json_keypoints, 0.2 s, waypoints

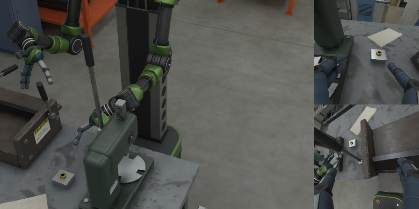R 607 -143 253, 55 35 -76, 1 -91 -41, 126, tips 0 -75 146, 12 74 147, -12 74 147. L 731 152 119, 86 -3 -50, -4 -100 0, 91, tips 0 55 146, 12 -53 146, -12 -53 146. Camera 1718 856 1320, -71 -30 -64, -39 92 -1
{"right": {"points": [541.7, -185.4, 344.1, 606.2, -76.7, 282.9, 608.0, -209.8, 222.7], "thumb": [0.0, -74.8, 145.6], "index": [11.5, 73.6, 146.7], "middle": [-11.5, 73.6, 146.7]}, "left": {"points": [627.4, 155.7, 179.0, 729.0, 96.1, 118.9, 733.3, 207.5, 118.9], "thumb": [0.0, 55.2, 145.5], "index": [11.5, -53.3, 146.3], "middle": [-11.5, -53.3, 146.3]}}

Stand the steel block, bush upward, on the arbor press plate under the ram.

{"right": {"points": [541.6, -185.4, 343.4, 606.2, -76.7, 282.2, 608.0, -209.9, 222.0]}, "left": {"points": [643.7, 139.4, 165.4, 745.3, 79.6, 105.2, 749.6, 191.2, 105.2], "thumb": [0.0, 54.7, 145.4], "index": [11.5, -53.6, 146.2], "middle": [-11.5, -53.6, 146.2]}}
